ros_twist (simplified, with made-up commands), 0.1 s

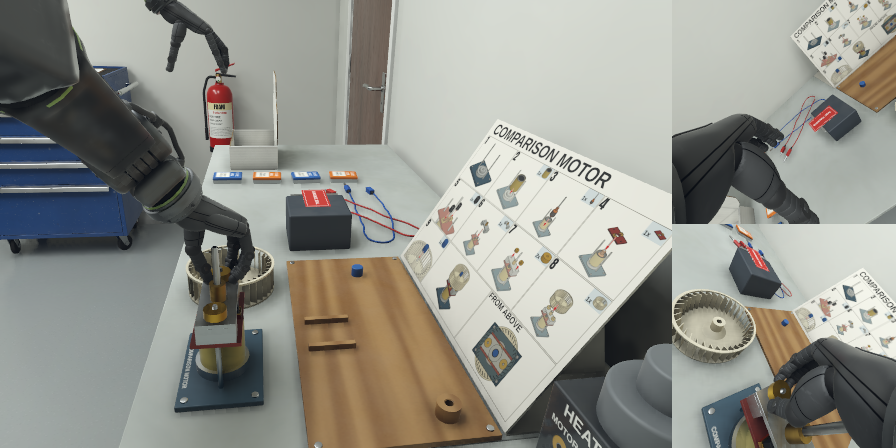R 437 -23 967, 0 0 -100, 85 52 0, 17, tips 12 25 104, 18 54 106, 4 55 106, -11 46 102, -23 48 92. L 383 421 1169, 0 0 -100, -100 0 0, 81, tips 13 10 103, 18 -89 104, 3 -90 105, -11 -90 102, -24 -88 86. Base. Camera 487 -562 1266, 16 90 -40, 99 -16 4

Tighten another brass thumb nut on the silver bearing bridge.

right_twist: {linear: {x: -0.002, y: 0.001, z: -0.008}, angular: {x: 0.01, y: 0.01, z: -0.69}}
right_gripper: {position: 0.002}
right_thumb: {thumb_x: 0.000, thumb_y: 0.000, thumb_z: 0.000}
right_index: {index_x: 0.000, index_y: 0.000, index_z: 0.000}
right_middle: {middle_x: 0.000, middle_y: 0.000, middle_z: 0.000}
right_ring: {ring_x: 0.000, ring_y: 0.000, ring_z: 0.000}
right_little: {little_x: 0.000, little_y: 0.000, little_z: 0.000}
left_twist: {linear: {x: 0.001, y: 0.003, z: -0.002}, angular: {x: 0.00, y: 0.00, z: 0.00}}
left_gripper: {position: 0.081}
left_thumb: {thumb_x: 0.000, thumb_y: 0.000, thumb_z: 0.000}
left_index: {index_x: 0.000, index_y: 0.000, index_z: 0.000}
left_middle: {middle_x: 0.000, middle_y: 0.000, middle_z: 0.000}
left_ring: {ring_x: 0.000, ring_y: 0.000, ring_z: 0.000}
left_little: {little_x: 0.000, little_y: 0.000, little_z: 0.000}
cmd_vel: {linear: {x: 0.000, y: 0.000}, angular: {z: 0.00}}
